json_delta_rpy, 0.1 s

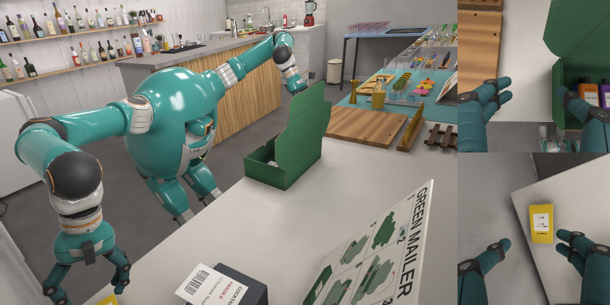R 491 -624 903, -6 -21 -98, 26 94 -21, 67, tips 0 -43 146, 12 41 147, -12 41 147. L 494 247 945, 50 -3 -87, -4 -100 1, 65, tips 0 41 145, 12 -41 147, -12 -40 147. Base. Camera 915 -679 1326, -60 65 -47, 77 63 -11

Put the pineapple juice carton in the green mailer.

{"right": {"position": {"x": -0.4, "y": 0.0, "z": -13.6}, "rotation": {"roll": 0.0, "pitch": 0.0, "yaw": 0.2}}}
